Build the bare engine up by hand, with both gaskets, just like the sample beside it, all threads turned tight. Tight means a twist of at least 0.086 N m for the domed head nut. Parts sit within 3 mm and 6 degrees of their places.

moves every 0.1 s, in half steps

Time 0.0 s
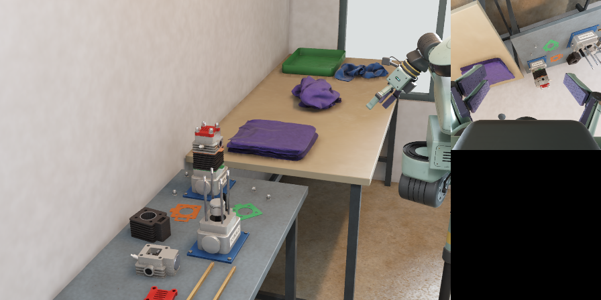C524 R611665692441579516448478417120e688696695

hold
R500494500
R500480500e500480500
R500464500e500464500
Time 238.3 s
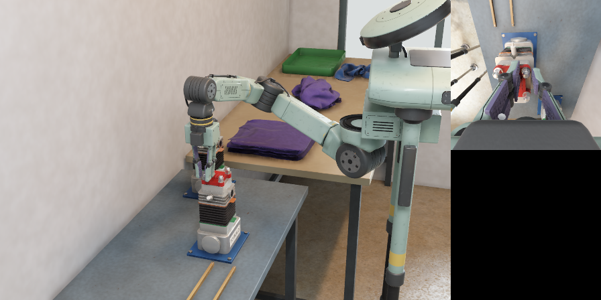C524 R478688627500600500404500527021e525655699

R500500500500388500500e500500500
R500500500500386500500e500500500
R500500500500388500500e503494501
R500500500500386500500e497504499
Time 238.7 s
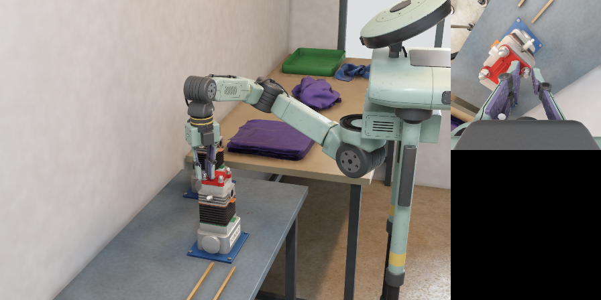C524 R478688627500600500414500449021e525655699

R500500500500386500500e500500500
R500500500500386500500e498504501
R500500500500388500500e504492500
R500500500500386500500e500502500
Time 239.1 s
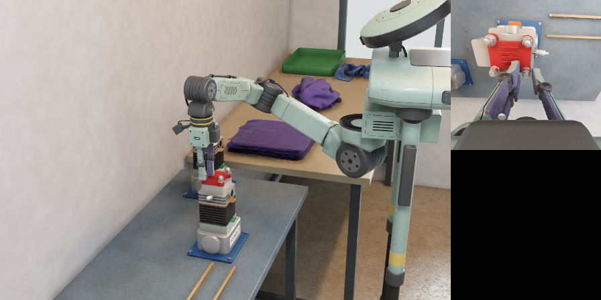C524 R478688627500600500479500402021e525655699

R500500500500388500500e500500500
R500500500500396500479e500498500
R500500500500434500500
R500500500500484500500
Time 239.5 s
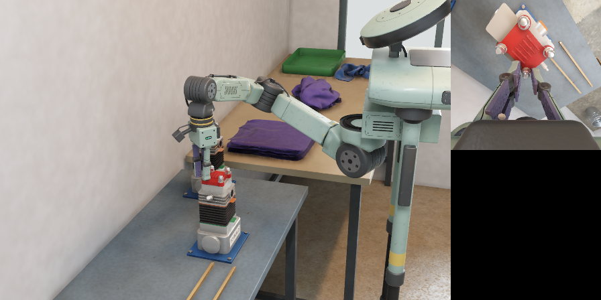C524 R478688627500600500546500411015e525655699

R500500500500544500500e509484501
R500500500500588500500e518468501
R500500500500610500500e522460499
R501500502500612500500
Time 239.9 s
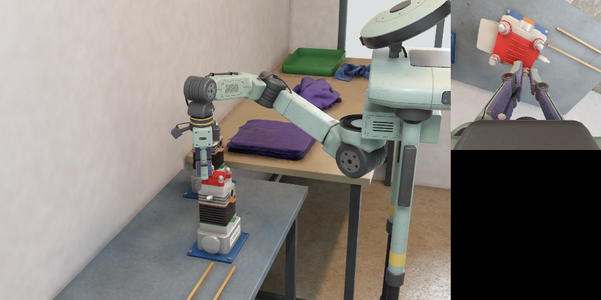C524 R478688627500600500497500400012e528650699

R501500502500614500500
R501500502500610500500e506486499
R501500502500610500500e500500500
R501500502500614500500
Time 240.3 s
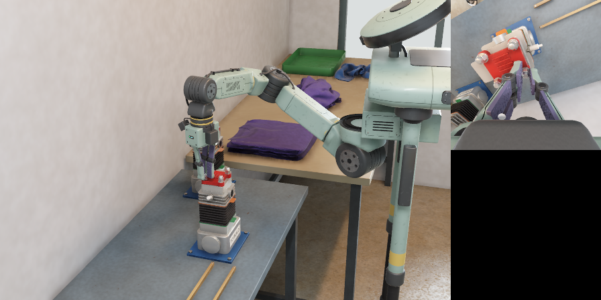C524 R478688627500600500426500433012e530647699

R501500502500614500500e499500498
R501500502500612500500e497502499
R500500500500610500500e494510501
R500500500500612500500
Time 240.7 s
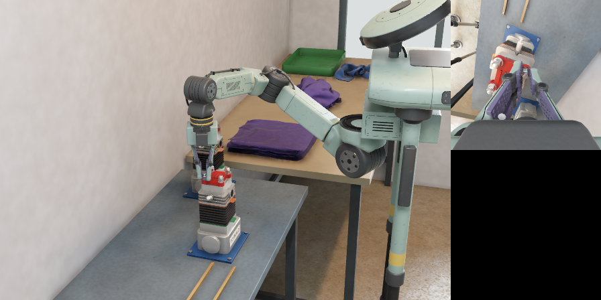C524 R478688627500600500400500509012e530647698

R500500500500612500500e498502501
R500500500500614500500
R500500500500612500500e498504501
R500500500500614500500
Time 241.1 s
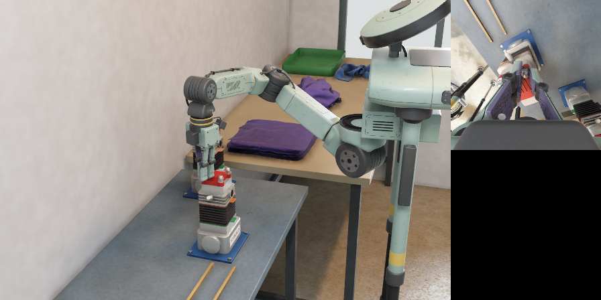C524 R478688627500600500438500578012e530646698

R500500500500612500500e498504501
R500500500500608500500e500502500
R500500500500600500500e494512502
R500500500500588500500
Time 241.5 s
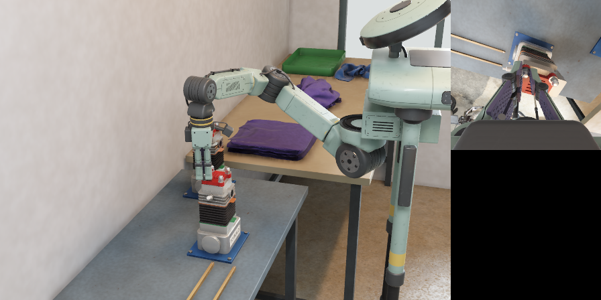C524 R478688627500600500511500599012e530647698

R500500500500580500500e503496501
R500500500500580500500e500502500
R500500500500580500500
R500500500500578500500e500498500
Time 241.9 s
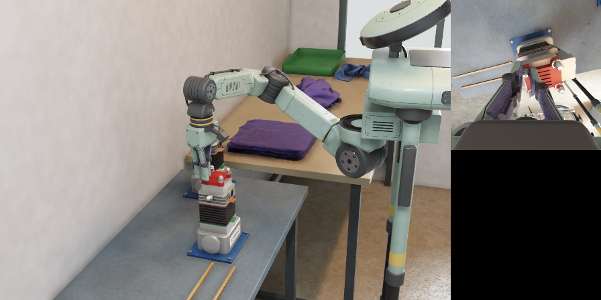C524 R478688627500600500564500577012e530647698

R500500500500580500500e498502501
R500500500500574500500
R500500500500546500500
R497500499501518502500
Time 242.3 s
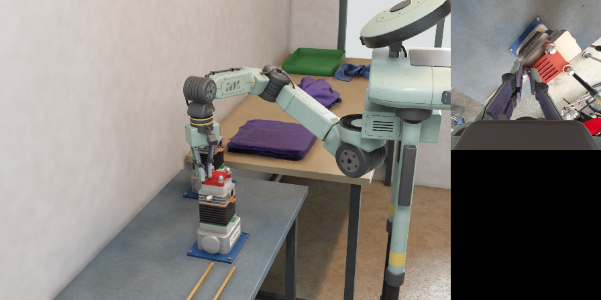C524 R478688627501600500592499539012e530646698

hold
hold
hold
R498500501500534500500e493516503
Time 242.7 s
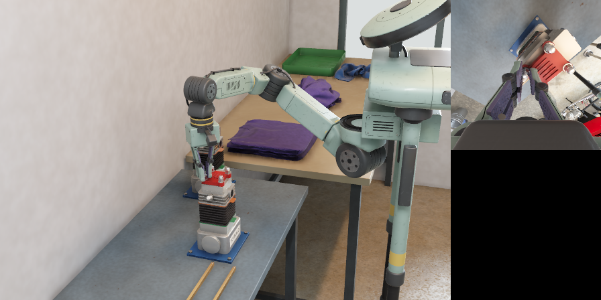C524 R478688627500600500594500535012e530646698

R498500501500562500500
R497500499500548500500
hold
hold
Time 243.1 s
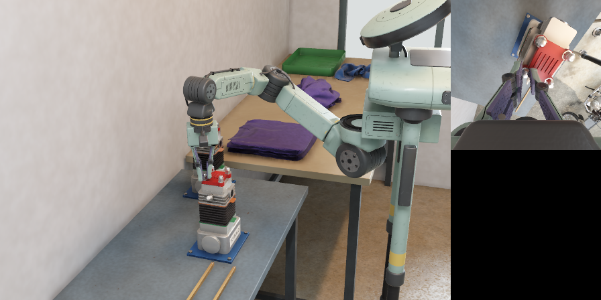C524 R478688627501600500600499508012e530646698

hold
hold
R498500501499534503500
R498500501499562503500
R498500501500548500500
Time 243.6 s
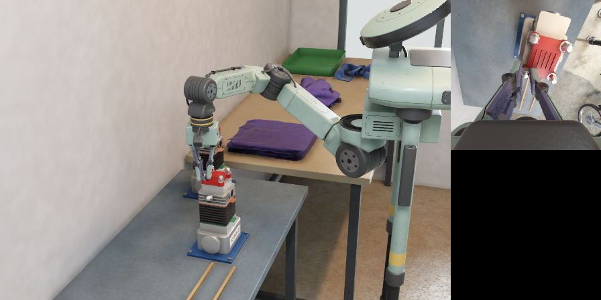C524 R478688627500600500598500482012e531645698

hold
hold
hold
hold
R500500500500456500510
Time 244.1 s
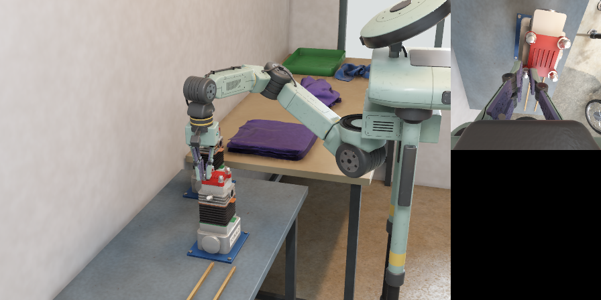C524 R478688627500600500598500481012e532644698

R500498500500410500509e484528503
R500500500500388500500
R500500500500388500500
R500500500500388500500e478540501
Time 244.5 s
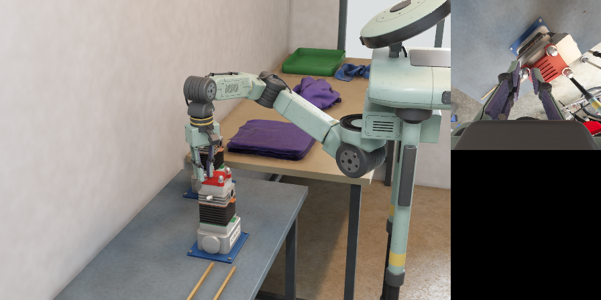C524 R478688627500600500583500556021e528651699

R500500500500388500500
R500500500500388500500e493514499
R499500498500390500500e497504499
R500500500500388500500e502494499
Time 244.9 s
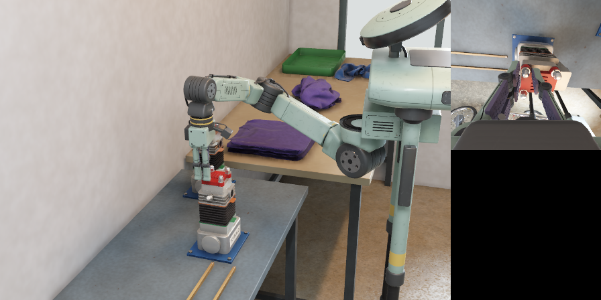C524 R478688627500600500517500599021e525656699

R500500500500388500500e502494499
R500502500500390500500e500502500
R500500500500390500500e500500500
R500500500500388500500e500500500
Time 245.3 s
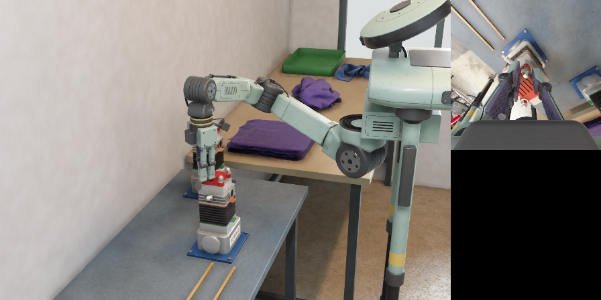C524 R478688627500600500441500580020e525655699

R500500500500388500500e503494501
R500500500500388500500e497504499
R500500500500396500480e502496499
R500500500500438500500e506488499
